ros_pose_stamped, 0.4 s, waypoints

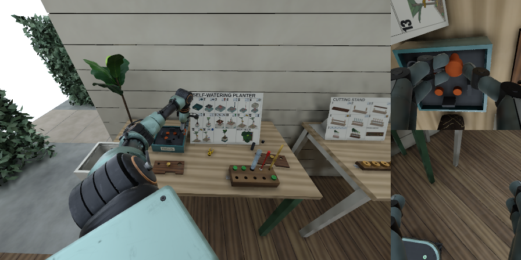R 306 -245 844, 78 7 -63, 17 -98 10, 126, tips 0 -75 146, 12 74 147, -12 74 147. L 453 661 949, 2 11 -99, -75 -66 -8, 15, tips 0 16 145, 12 -16 146, -12 -16 146. Base. Head 53 39. Camera 102 70 1498, 46 63 -63, 80 -59 0
right_pose: {position: {x: 0.3056, y: -0.2449, z: 0.8445}, orientation: {x: 0.896, y: 0.100, z: 0.432, w: 0.010}}
right_gripper: {position: 0.1261}
right_thumb: {thumb_x: 0.0000, thumb_y: -0.0749, thumb_z: 0.1456}
right_index: {index_x: 0.0115, index_y: 0.0737, index_z: 0.1467}
right_middle: {middle_x: -0.0115, middle_y: 0.0737, middle_z: 0.1467}
left_pose: {position: {x: 0.4526, y: 0.6610, z: 0.9489}, orientation: {x: -0.911, y: 0.409, z: 0.015, w: 0.053}}
left_gripper: {position: 0.0151}
left_thumb: {thumb_x: 0.0000, thumb_y: 0.0163, thumb_z: 0.1451}
left_index: {index_x: 0.0115, index_y: -0.0163, index_z: 0.1463}
left_middle: {middle_x: -0.0115, middle_y: -0.0156, middle_z: 0.1463}
base: {forward: 0.0000, left: 0.0000, turn_left: 0.000}
head: {pan: 0.934, tilt: 0.679}

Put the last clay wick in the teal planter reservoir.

right_pose: {position: {x: 0.3056, y: -0.2451, z: 0.8445}, orientation: {x: 0.896, y: 0.100, z: 0.432, w: 0.010}}
right_index: {index_x: 0.0115, index_y: 0.0736, index_z: 0.1468}
right_middle: {middle_x: -0.0115, middle_y: 0.0736, middle_z: 0.1468}
left_pose: {position: {x: 0.4025, y: 0.7225, z: 0.9327}, orientation: {x: -0.975, y: 0.223, z: 0.004, w: 0.009}}
left_gripper: {position: 0.0005}
left_thumb: {thumb_x: 0.0000, thumb_y: 0.0078, thumb_z: 0.1420}
left_index: {index_x: 0.0115, index_y: -0.0099, index_z: 0.1440}
left_middle: {middle_x: -0.0115, middle_y: -0.0099, middle_z: 0.1442}
base: {forward: -0.0001, left: 0.0002, turn_left: 0.000}
